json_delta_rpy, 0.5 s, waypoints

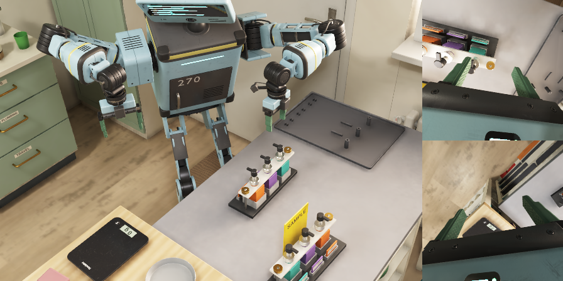R 402 -362 325, 0 0 -100, 0 100 0, 110. L 436 189 223, 1 0 -100, -55 83 -1, 80. Base. Camera 1808 -424 1362, -75 20 -63, 30 95 -6

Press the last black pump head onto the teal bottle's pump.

{"right": {"position": {"x": 0.1, "y": -0.1, "z": -1.3}, "rotation": {"roll": -0.1, "pitch": 0.1, "yaw": 0.0}}, "left": {"position": {"x": -52.4, "y": 8.7, "z": 10.5}, "rotation": {"roll": 0.1, "pitch": 0.5, "yaw": 0.0}}}
